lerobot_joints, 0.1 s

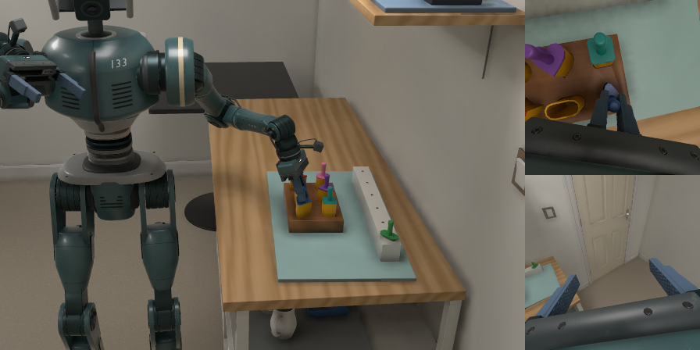R joints 67 25 -28 126 -119 83 12, 446 -27 1346, 61 72 -32, 79 -57 23, 110. L joints -49 15 58 129 -143 85 34, 119 546 914, 16 31 -94, 89 -46 0, 14. Torso joints 486. Base. Camera 1718 244 1797, -89 10 -45, 10 99 2
{"right_j1.pos": 67.4, "right_j2.pos": 24.8, "right_j3.pos": -27.6, "right_j4.pos": 125.8, "right_j5.pos": -119.2, "right_j6.pos": 82.9, "right_j7.pos": 11.5, "right_grip.pos": 100, "left_j1.pos": -49.4, "left_j2.pos": 15.3, "left_j3.pos": 58.3, "left_j4.pos": 129.4, "left_j5.pos": -142.7, "left_j6.pos": 84.9, "left_j7.pos": 33.6, "left_grip.pos": 13, "t1.pos": 485.5, "forward.pos": 0.0, "left.pos": 0.0, "turn_left.pos": 0.0}

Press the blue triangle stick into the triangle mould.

{"right_j1.pos": 67.6, "right_j2.pos": 24.7, "right_j3.pos": -27.5, "right_j4.pos": 125.7, "right_j5.pos": -119.1, "right_j6.pos": 83.0, "right_j7.pos": 11.5, "right_grip.pos": 100, "left_j1.pos": -49.5, "left_j2.pos": 15.7, "left_j3.pos": 58.5, "left_j4.pos": 129.3, "left_j5.pos": -141.9, "left_j6.pos": 85.9, "left_j7.pos": 33.7, "left_grip.pos": 27, "t1.pos": 485.3, "forward.pos": 0.0, "left.pos": -0.1, "turn_left.pos": 0.0}
